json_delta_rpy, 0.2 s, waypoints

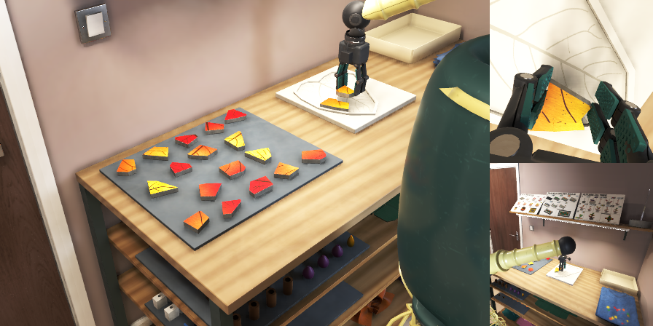R 694 -476 74, -1 1 -100, -100 -4 1, 56. Base. Camera -217 861 855, 60 -57 -56, -70 -71 -3

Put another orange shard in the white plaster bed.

{"arm": {"position": {"x": -1.0, "y": -4.7, "z": -6.6}, "rotation": {"roll": -0.2, "pitch": -0.3, "yaw": 1.3}, "grip": 0.42}, "base": {"forward": -0.2, "left": 0.0, "turn_left": 0.0}}
